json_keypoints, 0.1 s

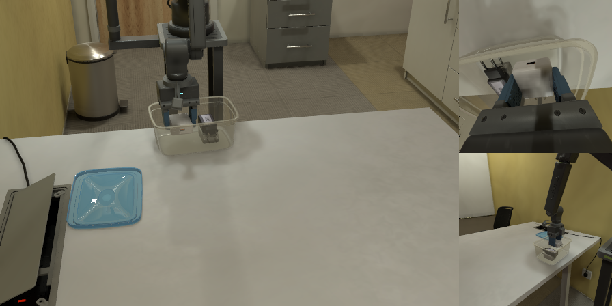R 359 -70 68, -1 0 -100, 10 -100 0, 53. Camera 1662 -155 721, -86 14 -50, 16 99 0
{"arm": {"points": [359.2, -70.1, 188.2, 355.0, -33.6, 68.2, 362.0, -106.4, 68.1]}}

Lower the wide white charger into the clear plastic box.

{"arm": {"points": [359.1, -70.1, 158.2, 355.3, -39.0, 38.2, 361.8, -101.0, 38.1]}}
